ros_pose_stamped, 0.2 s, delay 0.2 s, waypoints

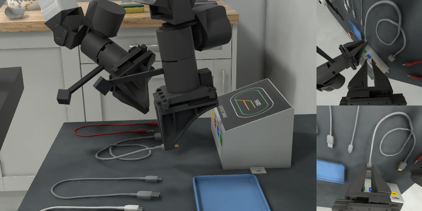R 470 -152 41, 14 -1 -99, 1 100 -1, 14. L 442 -65 80, 62 -65 -44, 1 56 -83, 13. Camera 345 -876 361, 15 93 -32, 99 -17 -4
right_pose: {position: {x: 0.4702, y: -0.1518, z: 0.0413}, orientation: {x: 0.005, y: 0.998, z: -0.004, w: 0.070}}
right_gripper: {position: 0.0142}
left_pose: {position: {x: 0.4422, y: -0.0650, z: 0.0804}, orientation: {x: -0.150, y: 0.835, z: -0.442, w: 0.290}}
left_gripper: {position: 0.0127}

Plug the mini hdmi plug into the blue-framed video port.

right_pose: {position: {x: 0.4700, y: -0.1486, z: 0.0690}, orientation: {x: 0.048, y: 0.996, z: 0.001, w: 0.071}}
right_gripper: {position: 0.0132}
left_pose: {position: {x: 0.4420, y: -0.1090, z: 0.0776}, orientation: {x: -0.163, y: 0.812, z: -0.469, w: 0.307}}
left_gripper: {position: 0.0129}
